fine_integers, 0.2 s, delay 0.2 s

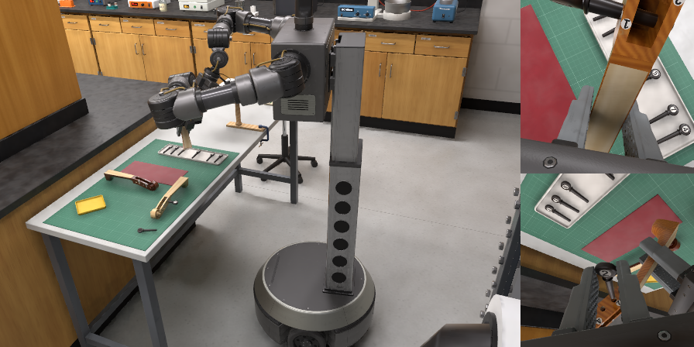R 500 -66 1039, 46 32 -83, -69 72 -10, 19. L 531 34 960, 40 -36 -84, -76 -65 -9, 27. Base. Camera -164 1629 1759, 20 -84 -51, -98 -21 -4
49990,-6571,103904,-9896,23628,1621,1912,53120,3351,96031,25975,-12321,8070,2741,0,0,0

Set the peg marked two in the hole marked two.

50361,-6292,103808,-9916,23622,1620,1530,53131,3321,96034,25973,-12319,8071,0,2,1,-2
